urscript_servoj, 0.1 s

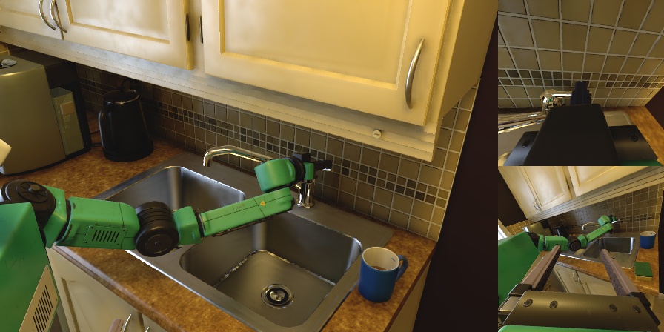R joints 0 42 23 124 -52 79 -27, 318 -119 468, 12 99 -7, 92 -14 -37, 80. L joints 55 18 -1 41 -39 -33 63, 722 511 334, 77 59 -25, 64 -74 20, 0. Torso joints 772. Camera 385 -468 886, 11 87 -48, 99 -13 0
servoj([-0.0054, 0.7285, 0.3985, 2.1713, -0.9032, 1.3836, -0.4692]) # right
rq_move(0) # right
servoj([0.9606, 0.3064, -0.0237, 0.7115, -0.6770, -0.5734, 1.1075]) # left
rq_move(255) # left
set_torso([0.772])

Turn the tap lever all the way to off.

servoj([0.0012, 0.7321, 0.3907, 2.1606, -0.9025, 1.3834, -0.4728]) # right
servoj([0.9649, 0.2986, -0.0318, 0.6833, -0.6901, -0.5646, 1.1322]) # left
